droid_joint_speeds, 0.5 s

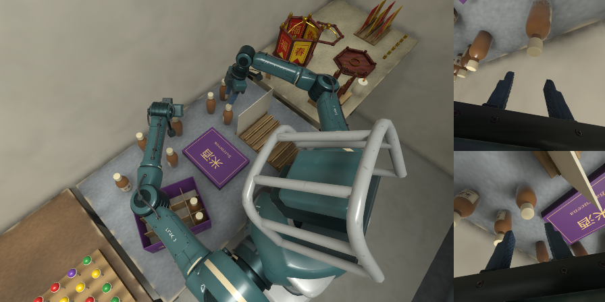R joints 81 52 -75 79 91 -85 -34, 553 -303 189, 11 21 -97, -87 50 1, 48. L joints 79 2 -76 51 71 -54 3, 668 -82 190, 46 -45 -77, 71 71 0, 48. Torso joints 370. Base. Camera 89 227 1008, 31 -36 -88, -71 -71 4

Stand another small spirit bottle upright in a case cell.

[-0.06, 0.01, -0.01, 0.02, -0.03, 0.07, -0.01, 0.60, -0.05, -0.01, -0.01, -0.03, -0.03, 0.05, -0.02, 0.60, 0.000, 0.000, 0.000, 0.000]
